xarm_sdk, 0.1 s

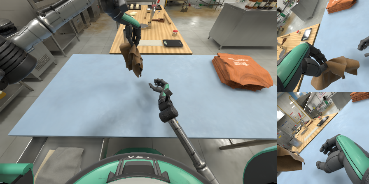R 494 -91 927, 76 61 -23, 62 -78 -1, 29, tips 15 25 125, 21 69 126, 4 69 125, -12 69 122, -28 71 110. L 593 25 1106, -1 0 -100, -59 80 0, 0, tips 15 -43 123, 21 -59 125, 4 -58 125, -13 -53 122, -28 -54 109. Base. Head 0 48. Camera 113 0 1334, 61 0 -80, 0 -100 0
right.set_servo_cartesian([493.7, -90.9, 926.6, -177.2, -76.7, 35.8])
right.set_gripper_position(259)
right.move_thumb(14.9, 24.6, 124.6)
right.move_index(21.0, 68.8, 125.7)
right.move_middle(4.4, 69.0, 125.4)
right.move_ring(-12.3, 69.0, 121.9)
right.move_little(-27.9, 71.4, 109.5)
left.set_servo_cartesian([592.7, 25.0, 1106.0, 179.8, -0.4, -143.6])
left.set_gripper_position(4)
left.move_thumb(15.4, -42.5, 122.7)
left.move_index(21.0, -58.5, 125.4)
left.move_middle(4.1, -57.5, 124.9)
left.move_ring(-12.9, -52.8, 121.9)
left.move_little(-27.6, -54.2, 109.5)
base.move(0.0, 0.0, 0.0)
head.move(0.0, 48.0)

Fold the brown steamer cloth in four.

right.set_servo_cartesian([496.8, -90.2, 927.5, -177.9, -76.9, 35.9])
right.set_gripper_position(243)
right.move_thumb(14.9, 25.2, 124.6)
right.move_index(21.0, 67.8, 125.7)
right.move_middle(4.4, 68.0, 125.4)
right.move_ring(-12.3, 68.9, 121.9)
right.move_little(-27.8, 71.3, 109.5)
left.set_servo_cartesian([593.0, 24.4, 1106.5, 180.2, 0.0, -137.1])
left.set_gripper_position(0)
left.move_thumb(17.2, -53.7, 118.4)
left.move_index(20.4, -49.0, 122.1)
left.move_middle(4.4, -54.2, 123.7)
left.move_ring(-12.9, -53.3, 121.8)
base.move(0.1, 0.0, 0.0)
